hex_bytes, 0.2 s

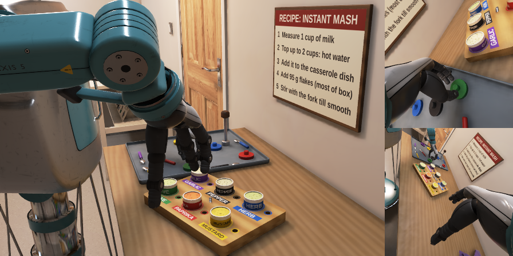R -30 227 472, 0 100 0, 48 0 88, 96, tips 15 -12 123, 21 106 124, 4 106 125. L -29 482 1176, 0 100 0, -97 -1 23, 27, tips 15 -26 124, 24 -68 126, 7 -68 126. Base. Camera 530, -1 31 95, 100 5 0

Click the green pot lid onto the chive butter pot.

8008008008008008000008008008008008008008008008008037FC89E80980B7F2B5E800800800800800800800800800800800800
